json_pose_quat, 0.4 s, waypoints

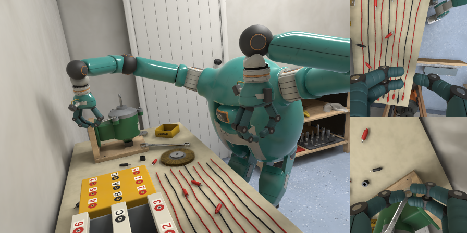R 580 -375 981, -7 -15 -99, 50 -86 9, 5, tips 0 -14 129, 12 10 130, -12 6 130. L 456 281 1018, 0 0 -100, -92 38 0, 14, tips 0 16 130, 12 -15 131, -12 -15 131. Base. Camera 1000 571 1282, -65 -70 -29, -70 71 -12
{"right": {"position": [0.580, -0.375, 0.981], "rotation": [0.063, 0.963, 0.258, -0.053], "gripper": 0.005, "thumb": [0.000, -0.014, 0.129], "index": [0.012, 0.010, 0.130], "middle": [-0.012, 0.006, 0.130]}, "left": {"position": [0.456, 0.281, 1.018], "rotation": [0.001, -0.556, 0.831, -0.001], "gripper": 0.014, "thumb": [0.000, 0.016, 0.130], "index": [0.012, -0.015, 0.131], "middle": [-0.012, -0.015, 0.131]}, "base": [0.000, 0.000, 0.000]}

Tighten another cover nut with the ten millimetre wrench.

{"right": {"position": [0.581, -0.387, 0.981], "rotation": [0.061, 0.970, 0.228, -0.055], "gripper": 0.000, "thumb": [0.000, -0.004, 0.125], "index": [0.012, 0.002, 0.126], "middle": [-0.012, -0.001, 0.126]}, "left": {"position": [0.456, 0.280, 1.018], "thumb": [0.000, 0.015, 0.129]}}
